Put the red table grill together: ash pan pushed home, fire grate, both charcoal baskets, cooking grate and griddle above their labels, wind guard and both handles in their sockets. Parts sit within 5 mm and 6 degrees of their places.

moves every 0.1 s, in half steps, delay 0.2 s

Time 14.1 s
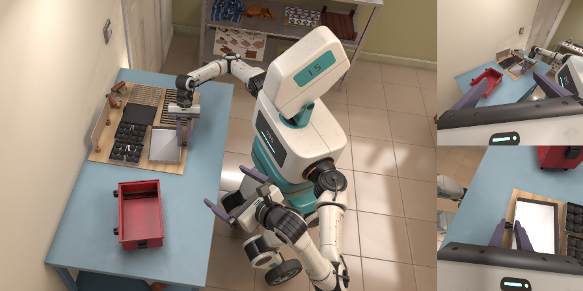C553 R492848510502585447400501498026e540812599 L525747402448549570569477568128e602777347

R521434441e445442495
R521448443498498504500e451460486
R521452443498498504500
R524450431497496502500
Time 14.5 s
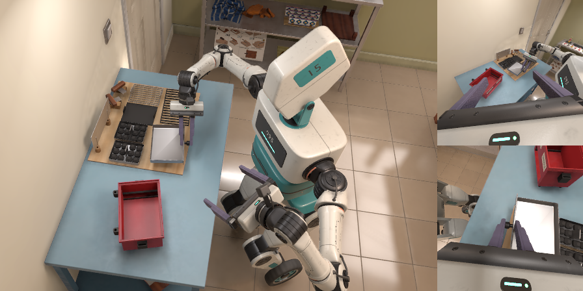C553 R496835500503585448400501497026e529801598 L525747402448549570569477568128e602776347

R528448419497494502500
R531452412498494501500
R532458411498494501500
R534468407
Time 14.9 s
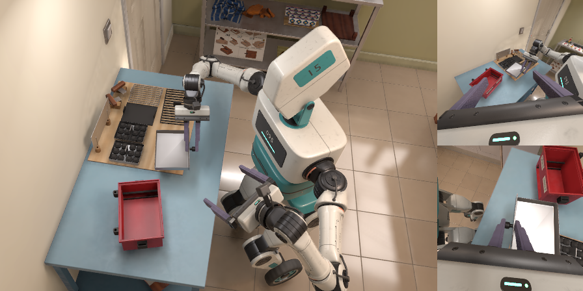C553 R502825484504585448400501494026e514806585 L525747402448549570569477568128e602777347

R536476406498496504500
R536486403498494504500
R536500403497494502500
R535526411498494501500
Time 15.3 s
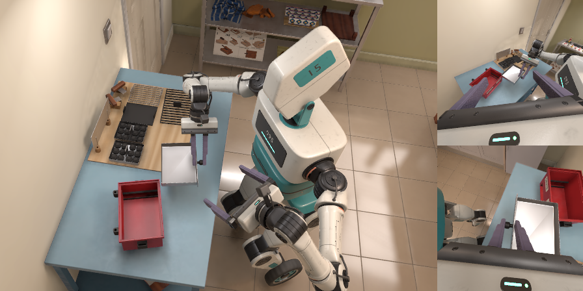C553 R510819464505586449400501491026e499808560 L525747402448549570569477568128e602777347

R529550423498496501500
R526570433
R525578438497498502500e524552465
R523578442498496501500e526548467
